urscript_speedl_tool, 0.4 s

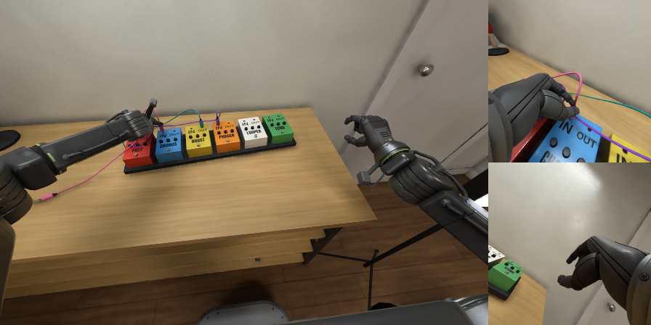R 279 333 405, -16 61 78, -13 -79 60, 15, tips 13 20 104, 13 59 105, 5 36 62, -8 34 55, -18 33 50. L -317 441 576, 34 70 62, 88 0 -47, 0, tips 14 -31 105, 14 -48 106, 5 -36 62, -9 -34 55, -18 -32 50. Base. Head -6 49. Camera 558, 0 76 66, 100 0 0

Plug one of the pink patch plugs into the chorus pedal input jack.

speedl(in_tool([-0.001, 0.000, -0.001, 0.00, 0.00, 0.00]), a=5) # right
rq_move(207) # right
set_thumb([0.000, 0.000, 0.000]) # right
set_index([0.000, 0.000, 0.000]) # right
set_middle([0.000, 0.000, 0.000]) # right
set_ring([0.000, 0.000, 0.000]) # right
set_little([0.000, 0.000, 0.000]) # right
speedl(in_tool([-0.017, 0.002, 0.021, 0.00, 0.00, 0.00]), a=5) # left
rq_move(254) # left
set_thumb([0.004, -0.033, -0.013]) # left
set_index([0.006, 0.033, -0.013]) # left
set_middle([0.000, 0.000, -0.011]) # left
set_ring([0.000, 0.000, -0.005]) # left
set_little([0.001, 0.002, -0.003]) # left
set_base([0.000, 0.000, 0.000])
set_head([0.00, 0.00])
